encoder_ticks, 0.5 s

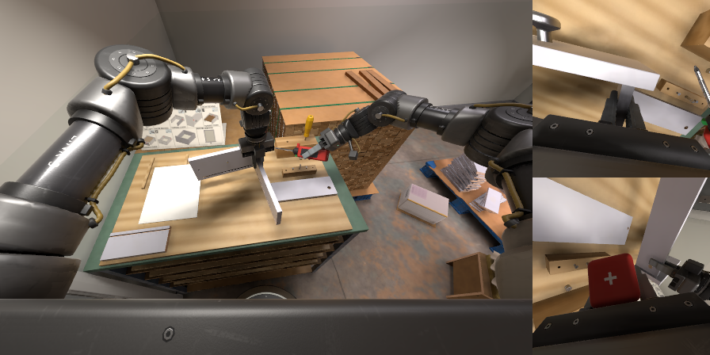R joints 89 37 -103 78 -43 38 -72, 601 -158 1037, -7 73 -68, -56 53 63, 42. L joints 100 -1 -112 72 -71 16 2, 578 32 1017, 0 0 -100, 32 -95 1, 15. Torso joints 825. Base. Head 0 52. Camera 127 0 1514, 61 0 -79, 0 -100 0
3058,2468,876,2940,1562,2479,1227,42,3182,2036,773,2866,1237,2228,2072,15,825,0,0,2048,2048,2640

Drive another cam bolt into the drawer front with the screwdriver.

3069,2483,1010,2995,1444,2369,1730,32,3179,2027,737,2751,1227,2274,2231,0,826,0,0,2048,2048,2640
